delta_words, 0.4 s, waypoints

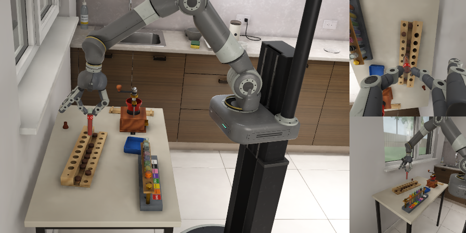R -273 796 1558, -8 100 -1, -100 -8 -1, 16, tips 0 -21 175, 30 106 172, 0 17 177, -30 107 171. Base. Camera 1059, 4 45 89, 100 -9 0

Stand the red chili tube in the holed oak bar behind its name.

R right 56 down 7 near 83 cw 1 tipright 1 close 15t500503499i500502499m500495498r500497501 B500500500
